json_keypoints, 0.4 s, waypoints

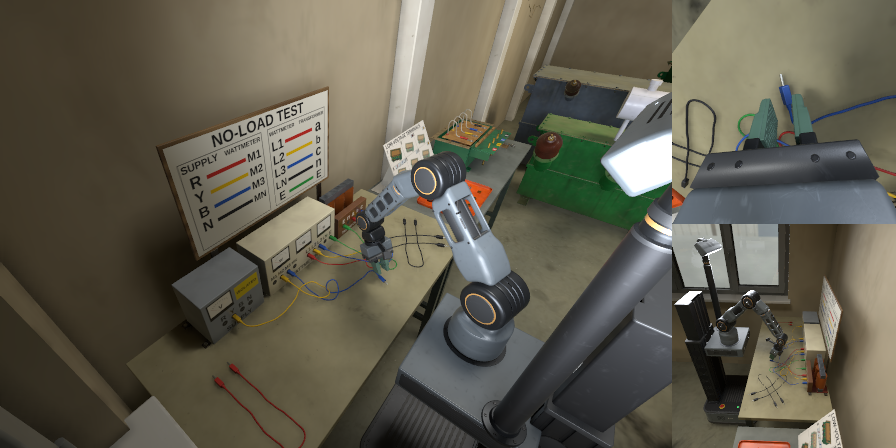R 410 -114 55, -38 7 -92, 41 91 -10, 22. Base. Camera 67 616 872, 47 -63 -62, -79 -61 2
{"arm": {"points": [455.3, -122.2, 165.5, 401.6, -133.1, 56.7, 418.7, -95.2, 52.5]}, "base": [0.0, 0.0, 0.000]}

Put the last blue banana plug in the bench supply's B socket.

{"arm": {"points": [453.8, -128.9, 130.1, 401.0, -134.7, 20.5, 419.9, -97.6, 17.4]}}
